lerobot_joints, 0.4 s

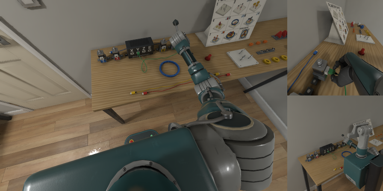R joints 36 39 -22 77 1 -80 110, 667 -454 53, 54 -4 -84, -3 -100 3, 8, tips 12 31 124, 16 62 126, 7 45 63, -10 42 56, -22 42 51. Torso joints 664. Base. Camera 112 -21 562, 40 -11 -91, -27 -96 0
{"j1.pos": 36.2, "j2.pos": 39.0, "j3.pos": -22.5, "j4.pos": 77.0, "j5.pos": 0.7, "j6.pos": -79.7, "j7.pos": 110.4, "grip.pos": 8, "thumb_x.pos": 12.1, "thumb_y.pos": 30.5, "thumb_z.pos": 123.8, "index_x.pos": 15.5, "index_y.pos": 62.0, "index_z.pos": 125.8, "middle_x.pos": 6.9, "middle_y.pos": 45.2, "middle_z.pos": 63.0, "ring_x.pos": -10.2, "ring_y.pos": 42.5, "ring_z.pos": 56.2, "little_x.pos": -21.8, "little_y.pos": 42.0, "little_z.pos": 51.0, "t1.pos": 663.6, "forward.pos": 0.0, "left.pos": 0.0, "turn_left.pos": 0.0}

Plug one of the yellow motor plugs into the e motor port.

{"j1.pos": 33.7, "j2.pos": 44.3, "j3.pos": -20.2, "j4.pos": 83.3, "j5.pos": 7.6, "j6.pos": -82.3, "j7.pos": 102.8, "grip.pos": 16, "thumb_x.pos": 13.6, "thumb_y.pos": 24.9, "thumb_z.pos": 123.8, "index_x.pos": 14.5, "index_y.pos": 67.2, "index_z.pos": 125.3, "middle_x.pos": 6.0, "middle_y.pos": 43.4, "middle_z.pos": 72.0, "ring_x.pos": -10.1, "ring_y.pos": 40.5, "ring_z.pos": 64.6, "little_x.pos": -21.1, "little_y.pos": 38.9, "little_z.pos": 57.0, "t1.pos": 663.7, "forward.pos": -0.2, "left.pos": 0.1, "turn_left.pos": 0.0}
